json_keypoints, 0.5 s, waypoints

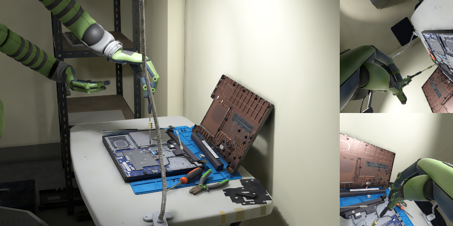R 648 -340 210, 30 -22 -93, 70 -61 38, 2, tips 17 32 146, 24 49 142, 6 50 141. L 532 -168 201, 90 -43 0, 43 90 1, 26, tips 15 -20 147, 23 -62 144, 7 -62 144. Camera 354 -1687 597, 25 92 -31, 97 -26 0
{"right": {"points": [611.5, -312.5, 320.8, 640.4, -332.9, 205.6, 655.6, -346.2, 213.8], "thumb": [16.7, 32.5, 146.4], "index": [24.3, 48.9, 142.4], "middle": [5.8, 49.6, 141.5]}, "left": {"points": [423.9, -116.5, 200.8, 542.2, -147.3, 200.8, 522.2, -189.2, 200.5], "thumb": [15.0, -20.4, 146.6], "index": [22.7, -61.7, 143.9], "middle": [6.7, -62.1, 143.8]}}

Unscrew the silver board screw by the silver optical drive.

{"right": {"points": [645.7, -291.5, 316.2, 649.0, -327.2, 201.3, 649.2, -345.7, 208.8], "thumb": [17.4, 47.2, 145.3], "index": [20.1, 37.0, 136.4], "middle": [5.7, 43.2, 138.0]}, "left": {"points": [424.0, -116.6, 200.8, 542.4, -147.4, 200.7, 522.2, -189.5, 200.4], "thumb": [15.2, -19.7, 146.3], "index": [23.7, -61.8, 144.0], "middle": [6.6, -61.6, 143.8]}}
